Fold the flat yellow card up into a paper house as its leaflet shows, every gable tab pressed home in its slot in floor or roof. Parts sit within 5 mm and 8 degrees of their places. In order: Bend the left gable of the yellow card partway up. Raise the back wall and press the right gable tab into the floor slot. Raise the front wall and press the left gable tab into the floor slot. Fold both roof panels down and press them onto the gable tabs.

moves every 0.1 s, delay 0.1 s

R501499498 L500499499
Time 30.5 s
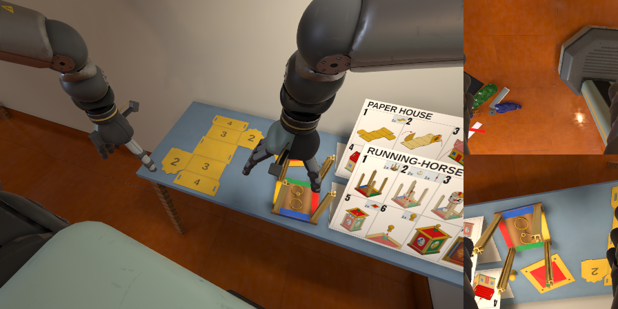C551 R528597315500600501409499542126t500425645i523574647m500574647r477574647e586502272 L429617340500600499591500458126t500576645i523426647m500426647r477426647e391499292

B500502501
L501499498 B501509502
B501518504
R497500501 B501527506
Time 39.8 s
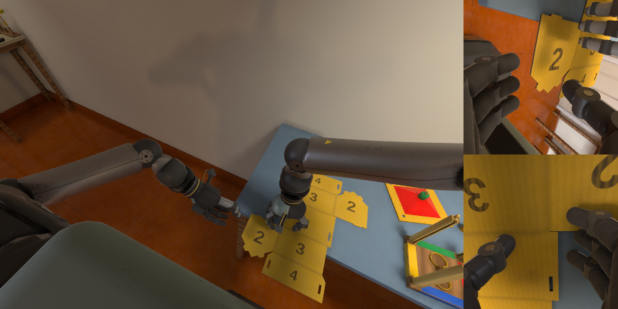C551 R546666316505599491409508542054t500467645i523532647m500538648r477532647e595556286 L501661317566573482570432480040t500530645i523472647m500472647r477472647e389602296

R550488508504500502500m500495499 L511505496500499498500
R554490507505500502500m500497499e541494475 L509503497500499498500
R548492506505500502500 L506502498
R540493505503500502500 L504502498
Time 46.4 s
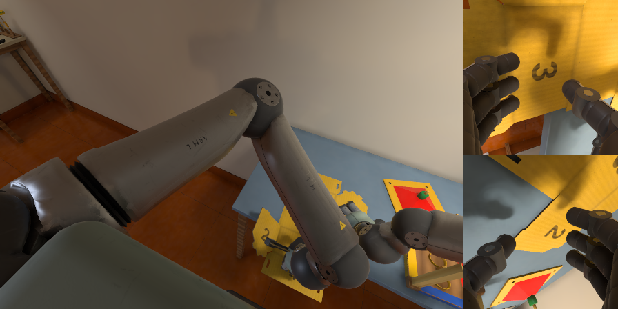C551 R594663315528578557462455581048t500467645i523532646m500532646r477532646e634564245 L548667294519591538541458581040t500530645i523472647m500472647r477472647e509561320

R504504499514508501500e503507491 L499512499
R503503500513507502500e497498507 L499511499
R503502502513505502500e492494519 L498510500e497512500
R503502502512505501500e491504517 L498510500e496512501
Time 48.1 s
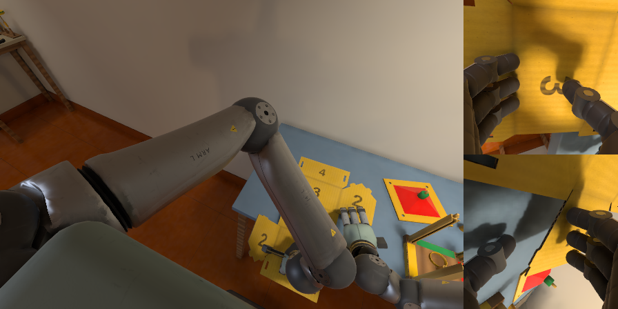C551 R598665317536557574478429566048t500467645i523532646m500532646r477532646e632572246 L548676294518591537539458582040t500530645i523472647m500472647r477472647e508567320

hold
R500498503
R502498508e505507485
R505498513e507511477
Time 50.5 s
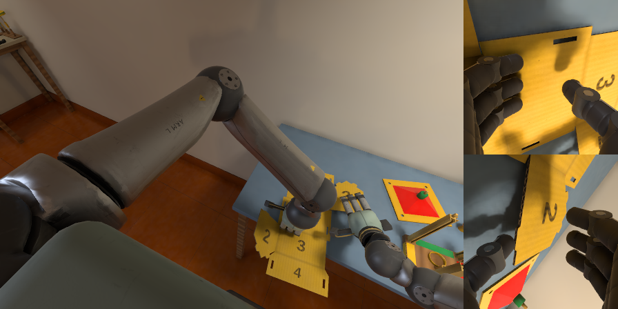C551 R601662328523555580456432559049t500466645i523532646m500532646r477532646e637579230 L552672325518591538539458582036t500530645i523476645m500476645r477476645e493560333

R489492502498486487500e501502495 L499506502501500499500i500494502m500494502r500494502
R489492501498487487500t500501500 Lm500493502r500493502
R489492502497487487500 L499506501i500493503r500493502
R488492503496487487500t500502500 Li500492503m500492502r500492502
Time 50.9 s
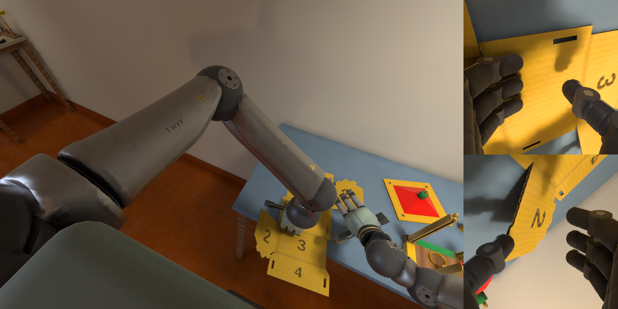C551 R596659328517555582433445551049t500465645i523532646m500532646r477532646e637577229 L552671325518591538539458582037t500530645i523475645m500476645r477476645e493560333

R488493506494487488500 Lm500492503r500491502
R490495508491488491500 Li500491504m500491503r500491503
R492496509489489495500t500503500 Lm500490503r500490503
R495497510487491498500 Li500491504
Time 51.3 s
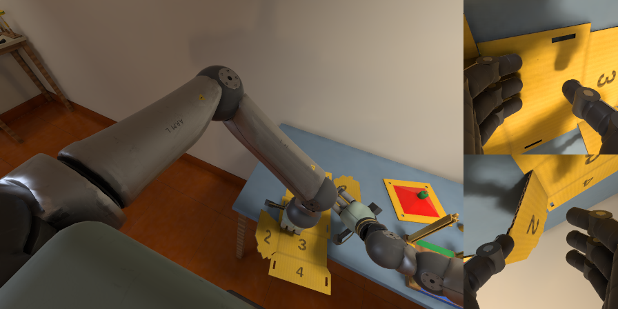C551 R592657331511562578418461542049t500465645i523532646m500532646r477532646e638572232 L552671325517591539539458582037t500530645i523474646m500475646r477475646e493560333

R497498512486493499500t500504500 Li500491503m500490502r500489502
R499499514485494499500e494481528 Li500490503m500489502
R500499514484495499500 Lr500488502
R501498512487497499500t500504500 Li500489503m500488502
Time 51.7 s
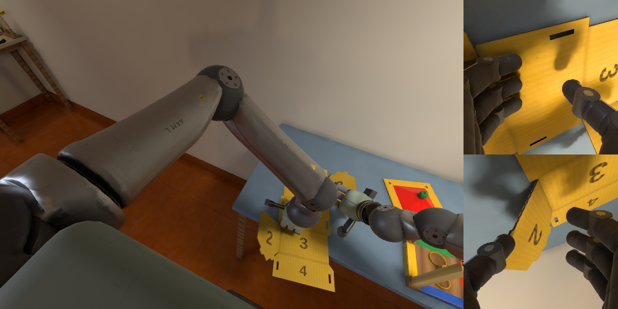C551 R591657335505577563413472541048t500467645i523532646m500532646r477532646e636565242 L552671325517590539539457582037t500530645i523474646m500475646r477475646e494560333

R501498509491498499500 Lr500487502
R502498506495500499500 Lm500487502
Rt500501500 Li500488503r500486502
Lm500486502
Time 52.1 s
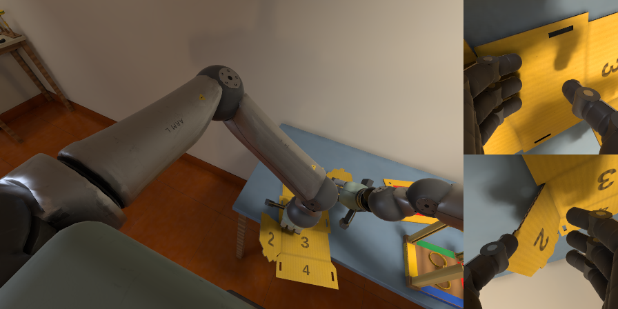C551 R591657337505583556412476542045t500469645i523532646m500532646r477532646e634563247 L552671325517590539539457582038t500530645i523474646m500474646r477475646e494559333

Rt500499500 Li500487503r500485502
R501498501t500501500i500499500m500499500r500499500
R500498498500499501500i500500501 Li500487503m500486503r500485502
R499499494500498502500t500505499i500498500m500498500r500498500 Li500487503
R499500490499498504500t500511497i500495499m500495499r500495499 Lm500485502
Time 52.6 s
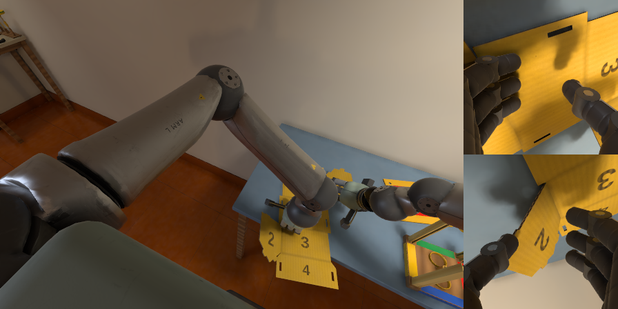C551 R591657336503583556412475541044t500470645i523531647m500531646r477531646e635562245 L552671325518590539539457582039t500530645i523473646m500473647r477473646e494559333

R499501489498497505500t500517495i500491498m500491499r500491499 Li500487503r500485502
R500501491496495507500t500513497
R502503494495493509500t500493502i500501501m500500501r500501501 Li500486503m500485502
R504504496494492510500m500503501
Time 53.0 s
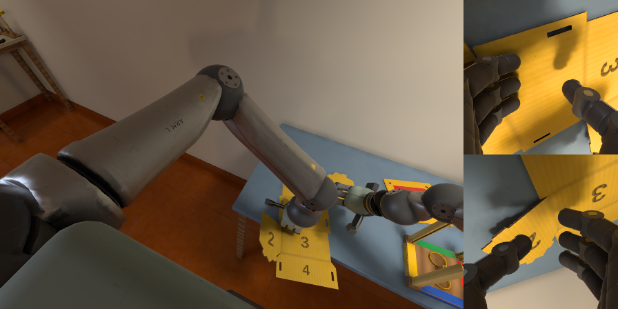C551 R591658332490585552412468536024t500482642i523524645m500524646r477524646e637562240 L552671326518590539539457582039t500530645i523473647m500473647r477473646e493559333

R505506496493490512500t500488503 Lr500485502
R506506497492488513500 Lm500485502
R507506498493488513500
R506506498494488512500
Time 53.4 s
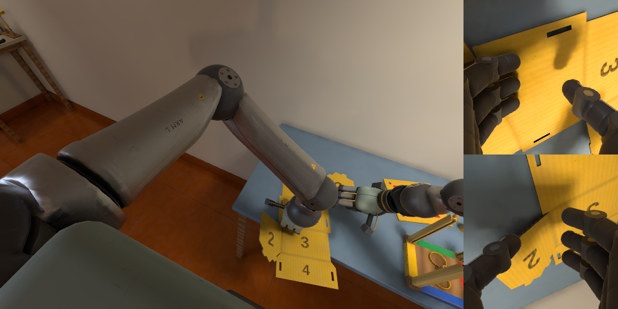C551 R594660331467586539414456525038t500471645i523528647m500527646r477528647e637563239 L552671326518590539539457582039t500530645i523473647m500473647r477472646e493559333

R505507498495488512500 Lm500485502
R504505499496490510500 Li500486503
R503503499497493507500
Li500485502m500484502r500485502
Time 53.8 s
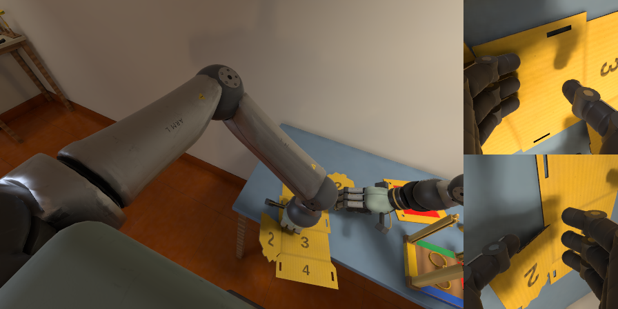C551 R595663330450582528418445516039t500471645i523528647m500527646r477528647e635564243 L552671325517590539539457582040t500530645i523473647m500473647r477472646e493559333

hold
hold
R500500500500500500500
hold
hold
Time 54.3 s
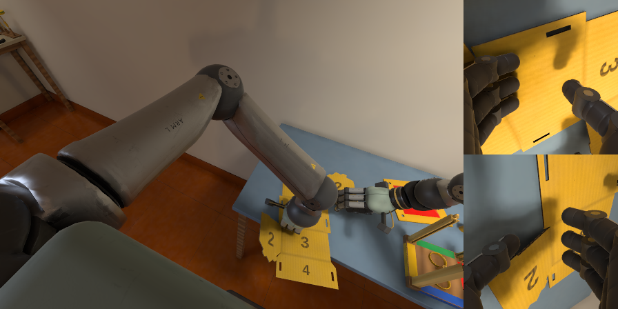C551 R596663329449582527419444516039t500471645i523528647m500527646r477528647e635565244 L552671326518590539539457582040t500530645i523472647m500472647r477472646e493559333

hold
hold
R502501500495496499500
R505503501490493499500
R508504502488492501500
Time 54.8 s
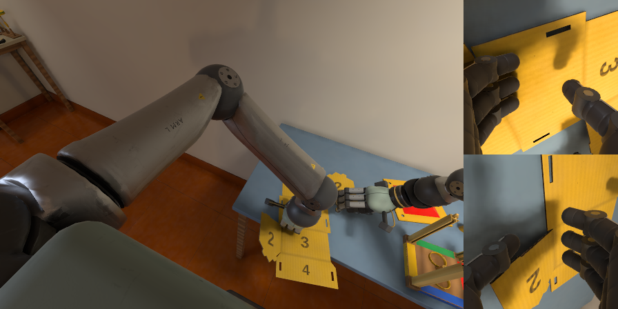C551 R597664330448584519417446515039t500471645i523528647m500527646r477528647e632564250 L552671326518590539539457581040t500530645i523472647m500472647r477472646e493559333

R511506502487491502500
R513507502488492503500
R512505505490493504500
R508503509494496504500 Lr500486502
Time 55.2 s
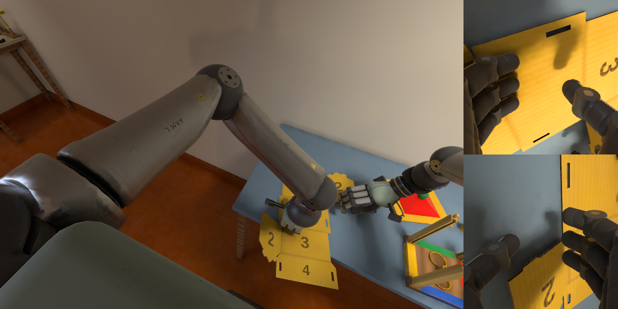C551 R602667330443582498418444515039t500471645i523528647m500527646r477528647e619565267 L552671325518590539539457582040t500530645i523472647m500472647r477472647e493559333

R505501514499499502500
R505500520504502501500
R505500524506504501500
R503500521506504501500 Lm500485502
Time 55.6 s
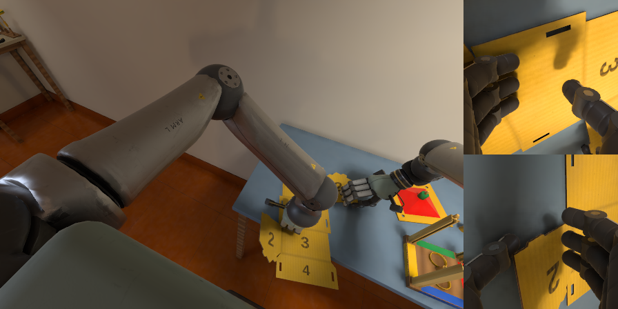C551 R604667338441580501421441514039t500471645i523528647m500527646r477528647e610571274 L552671325518590539539457581040t500530645i523472647m500472647r477472647e493559333

R501497515505504501500
R497491510504504501500
R493485506504503501500
R488482505503502500500
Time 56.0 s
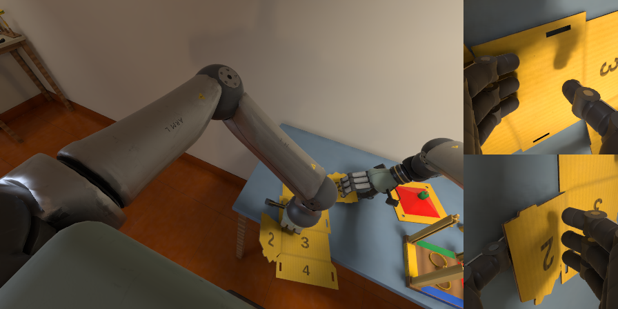C551 R603664344440579509422439514039t500471645i523528647m500527646r477528647e612570272 L552671325518590539539457582040t500530645i523472647m500472647r477472647e493559332

R485484505501501498500 Lr500487502
R482487506499500494500
R479490507498500490500
R478492508498500487500
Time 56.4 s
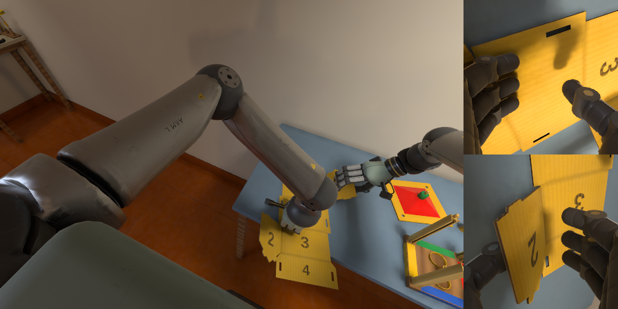C551 R596658347447584509417446515040t500470645i523528647m500527646r477528647e615564271 L552671325518590539539457581040t500530645i523472647m500472647r477472647e493559333

R480495509498500485500
R483497510497500485500t500501500e482485518
R485498511497500485500
R488500512497499485500t500502499
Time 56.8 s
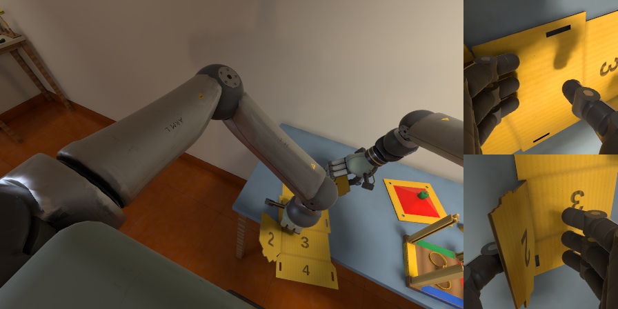C551 R589657351466594506408466517040t500469645i523528647m500527646r477528647e610557277 L552670325518590539539457581040t500530645i523472647m500472647r477472647e493559333

R490501512497499486500
R493501510498500489500
R495500507499500492500
Rt500502500
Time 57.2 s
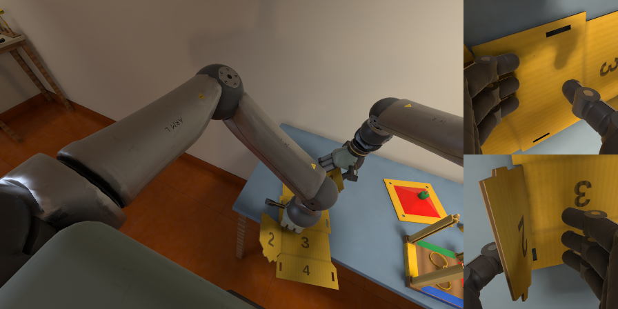C551 R587658355482598503403482518039t500470645i523528647m500527646r477528647e600556283 L552670325518590539539457582040t500530645i523472647m500472647r477472647e494559332

R499499501
Lr500488502
hold
hold
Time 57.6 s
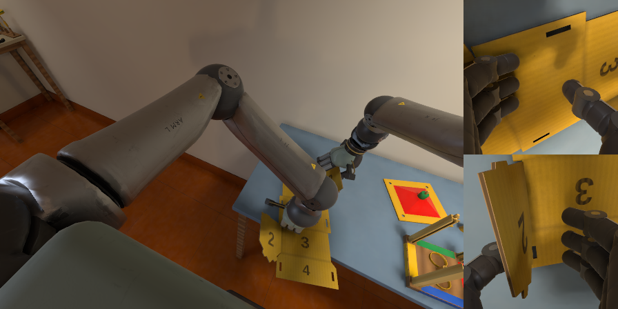C551 R587658356483598503403483517039t500471645i523528647m500527646r477528647e599556284 L552670325518590539539457582040t500530645i523472647m500472647r477472647e493559332

hold
R500500499t500501500
hold
hold
R500500499
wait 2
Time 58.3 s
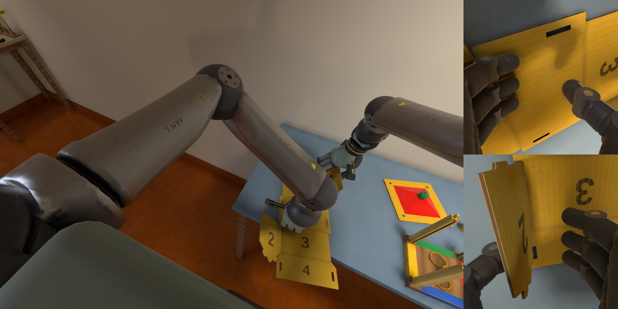C551 R587658356483598503403483517039t500471645i523528647m500527646r477528647e599556284 L552670325518590539539457582040t500530645i523472647m500472647r477472647e493559332

R499500499
R499500500500500499500t500501500i500496500m500497500r500496500
R499501502500500498500t500499500i500495500m500495500r500495500
R498502505499500496500t500499500i500495500r500495500
R498503507499501494500t500501500i500495500m500495500r500495500 Lm500486502
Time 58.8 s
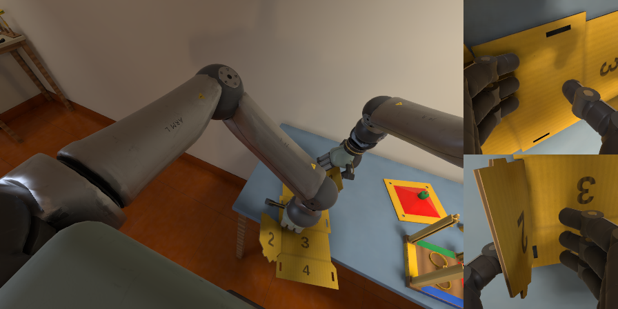C551 R587658357486599502403486518036t500470645i523524647m500523646r477524647e596556286 L552670325518590539539457581040t500530645i523472647m500472647r477472647e493559333

R498503508499501493500t500501500i500495500m500495500r500495500 Lr500489502
R499502506499500494500t500501500i500495500m500495500r500495500
R500502505499500494500i500495500m500495500r500495500
R501501504499500495500i500495500m500495500r500495500
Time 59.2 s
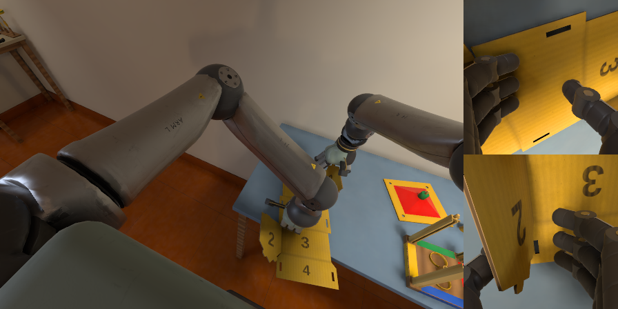C551 R587660360495600501402495519030t500470645i523518647m500518646r477518647e587558289 L552670325518590539539457582040t500530645i523472646m500472647r477472647e494559332

R500501502499500496500i500495500m500495500r500495500
R500500501500500497500i500495500m500495500r500495500e488509505
R501500500500500498500i500495500m500495500r500495500
Ri500495500m500495500r500495500
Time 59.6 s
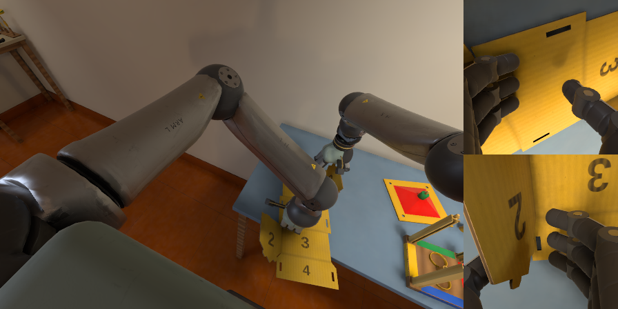C551 R587660361500600500402500519025t500470645i523512647m500512647r477513647e582561291 L552671325518590539539457582040t500530645i523472646m500472647r477472647e494559332

Ri500495500m500495500r500495500
Ri500495500m500495500r500495500 Lr500489503
Ri500494500m500495500r500494500
Rt500503499i500499499m500500499r500499499
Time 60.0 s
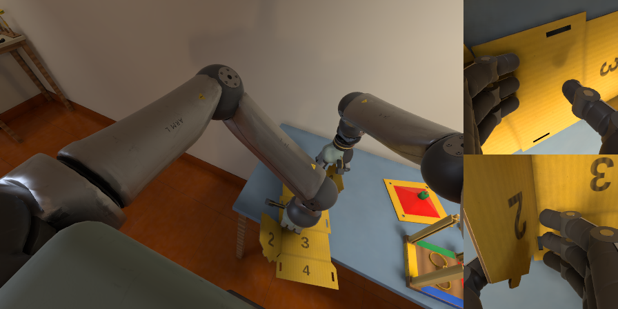C551 R587660361500600500402500519019t500470645i523507647m500507647r477507647e582561291 L552671325518590539539457581040t500530645i523472647m500472647r477472647e493559332

Rt500507499i500499499m500499499r500499499
Rt500511497i500498498m500498498r500498498 Lr500489502
Rt500512497i500497498m500496498r500497498
Rt500511497i500495498m500495498r500495498
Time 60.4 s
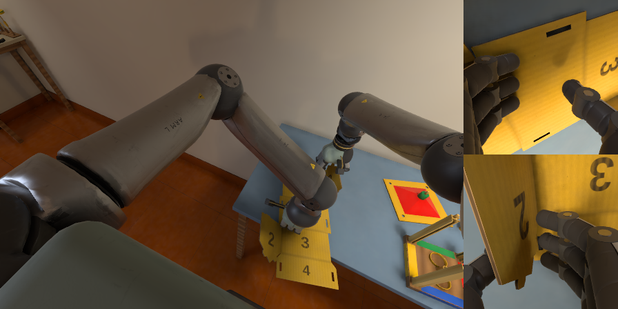C551 R587660361500600500402500519010t500477643i523504645m500505645r477504645e582561291 L552671325518590539539457581040t500530645i523472647m500472647r477472647e493559333

Ri500496499m500496499r500496499
R500499498i500496500m500497500r500496500
Rt500505499i500497500m500497500r500497500
Ri500497500m500497500
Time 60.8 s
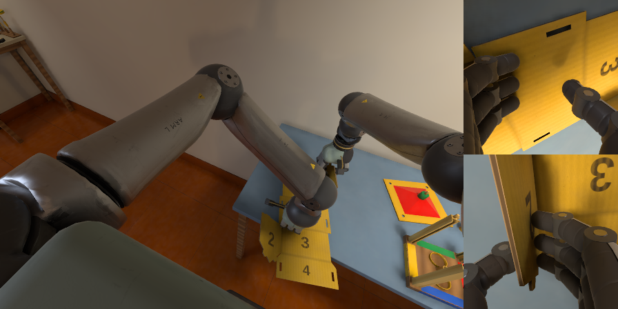C551 R587660361500600500402500519001t500482642i523500645m500501644r477501645e582561291 L552671325518590539539457581040t500530645i523472647m500472647r477472647e493559333

R500499498t500505499i500497499r500497499
Rt500506498i500497499m500497499r500496499
Ri500497499m500497499
R497498498
R495496497t500507498i500497499r500496499
R496493494m500497499 Li500485503
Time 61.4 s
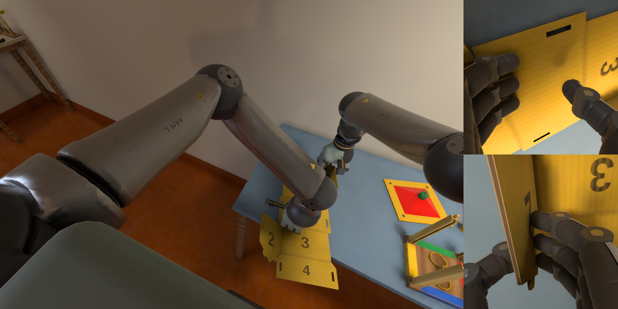C551 R586660361500600500402500518000t500482643i523499645m500500645r477500645e583560290 L552671325518590539539457581040t500530645i523472647m500472647r477472647e493559333

R498490490 Lr500489501
R498487487i500496499m500496499
R498486484
R497486482t500508498
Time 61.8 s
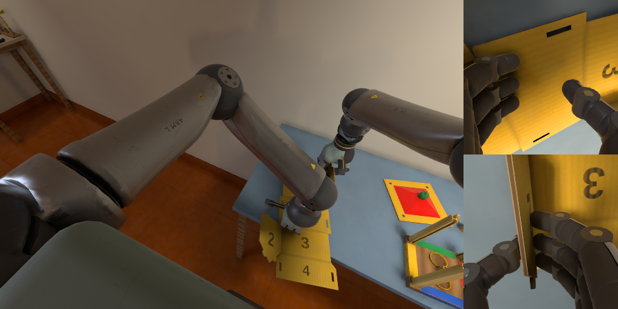C551 R585655357500600500402500518000t500482643i523499646m500499645r477499645e592554287 L552671325518590539539457582040t500530645i523472647m500472647r477472647e493559332

R496486480r500496499
R495487478
R495489476t500509497i500494498m500496499
R495492475
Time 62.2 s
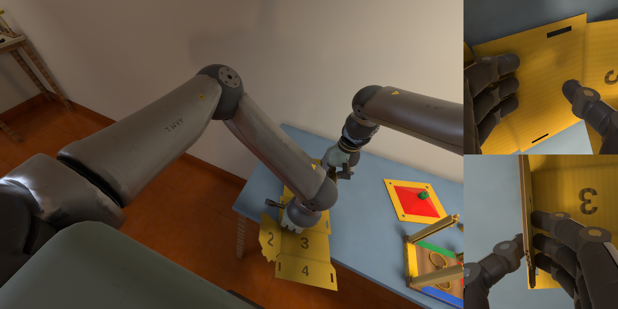C551 R584650349500600500402500518000t500482644i523500646m500499645r477498645e602548282 L552671325518590539539457582040t500530645i523473647m500472647r477471646e493559332

R495494474
R495497474 Li500484502
R495500475 Lr500490502
R495502477t500510497i500493496m500495498
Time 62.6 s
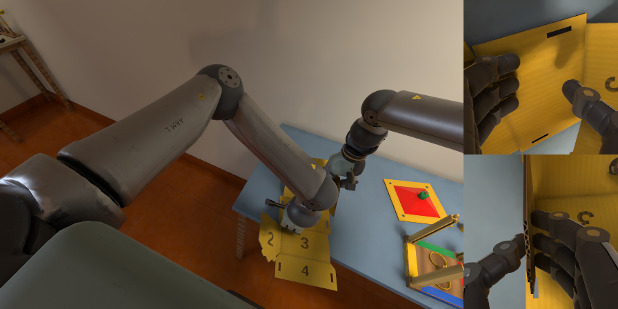C551 R582648338500600501402500519000t500482644i523500647m500499646r477498645e610546276 L552671325518590539539457582040t500530645i523473647m500472647r477471646e493559333

R496503480
R496504483 Lr500491502
R496504486 Lm500487502
R497504490
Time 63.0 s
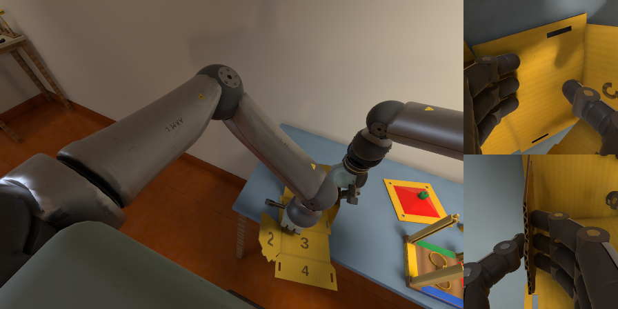C551 R580649330500600500402500519000t500482644i523499647m500499646r477498645e615547272 L552671325518590539539457581040t500530645i523473647m500472647r477471646e493559333

R498503494
R499501497
hold
hold
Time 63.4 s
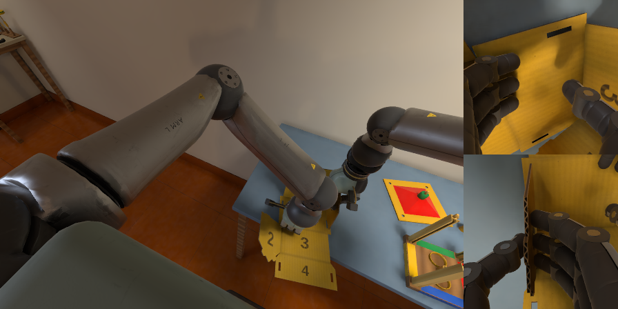C551 R580650328500600500402500519000t500482644i523499647m500499646r477498645e615547272 L552671325518590539539457581040t500530645i523473647m500472647r477472646e493559333

R500501498
R500502496
R500503494500501500500e501499499 Lr500492502
R500503493 Li500483501
R500503494
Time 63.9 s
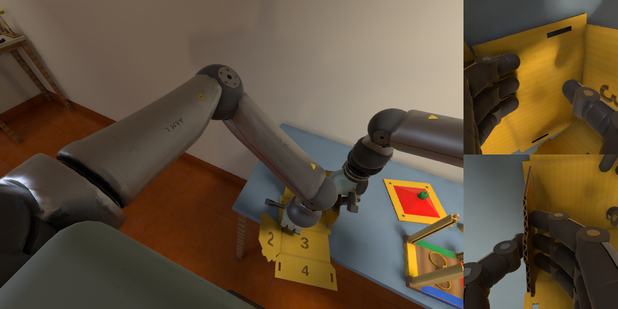C551 R580651326500600501402500519000t500482644i523499646m500499646r477498646e616547271 L552671325518590539539457581040t500530645i523473647m500472647r477472647e493559333

R499503494
R499503495 Li500484502
R499503495
R499503496
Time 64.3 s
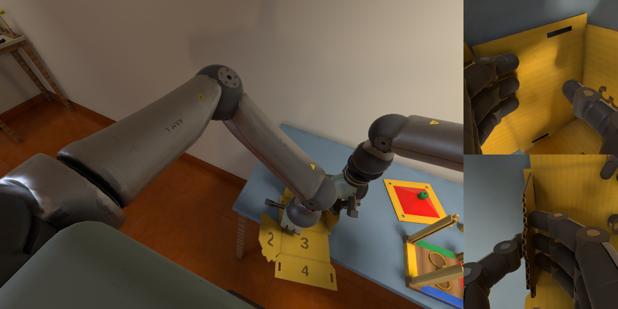C551 R580652324500600501402500519000t500482644i523499646m500499646r477499646e617548270 L552671325518590539539457581040t500530645i523472646m500472646r477472647e493559333

R499504496 Lm500487502
R499504496
R499505496
Lr500493502
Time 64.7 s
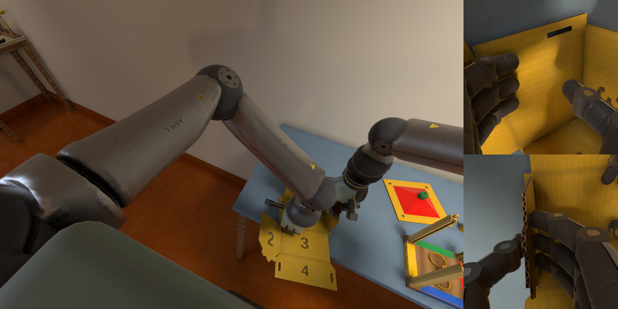C551 R580653323500600501402500519000t500482644i523499646m500499646r477499646e618548270 L552671325518590539539457581040t500530645i523472646m500472646r477472647e493559333

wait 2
R499504497t500517492i500491495m500491495r500493497 Li500485503
Rt500527486i500486492m500486492r500488494
R499506496t500528485i500485492r500487493
R499507496m500486492
R499509496i500486492
R499511496
R499512495t500526486r500486492
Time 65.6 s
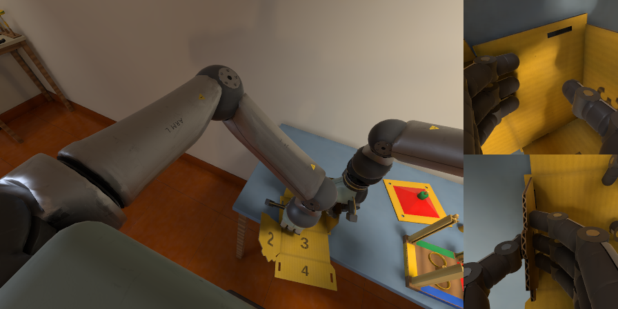C551 R580654323500600501402500519000t500483643i523498645m500498645r477498645e618549270 L552671325518590539539457582040t500530645i523472646m500472647r477472647e494560333

R499513495
hold
hold
R499512496
R499511496 L498507497
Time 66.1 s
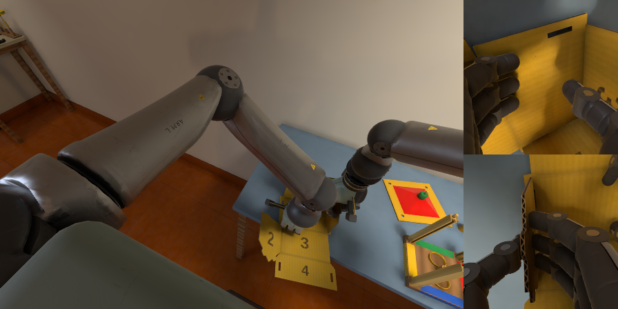C551 R580654323501600501402500519000t500483643i523497645m500497645r477497645e618549270 L553671326518590539539457581040t500530645i523472646m500472647r477472647e494560333

R499510496500500500500 L498500497500502500500
R499509497 L497492496500504501500
L496482495500505502500m500490502r500495501
L495473496500506502500i500496500m500502500r500503499
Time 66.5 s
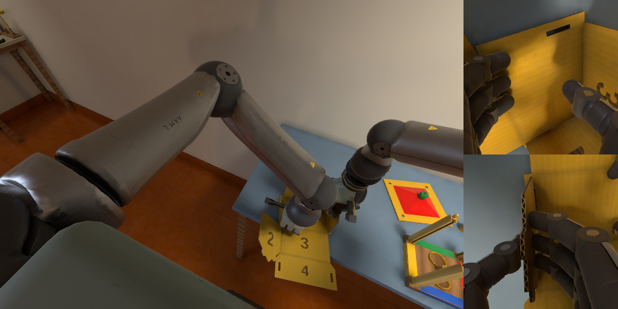C551 R579654323501600502402501519000t500483643i523497645m500497645r477497645e618549270 L551667324518591538544458580052t500530645i523459649m500461649r477466648e493556333

L494471496500508502500i500510498m500510498r500506498
L492471494499510503500i500513498m500511498
L487472490498513503500i500511498r500504499
L484470485497516502500
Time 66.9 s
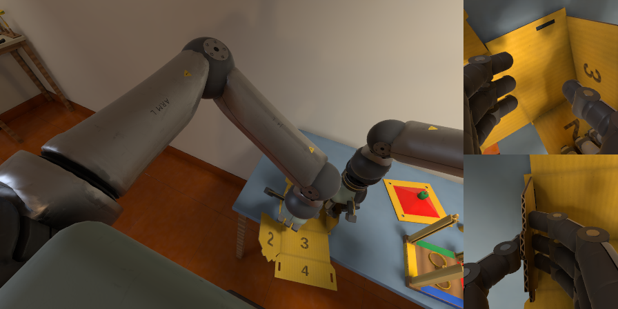C551 R579654323501600502402501519000t500483643i523497645m500497645r477497645e618549270 L548655321520592533557461573042t500530645i523470647m500470647r477471647e487546336

L481472483497517502500r500501500e474475508
L480475483497518501500e472477507
L480481483497518500500
L480487483497518499500
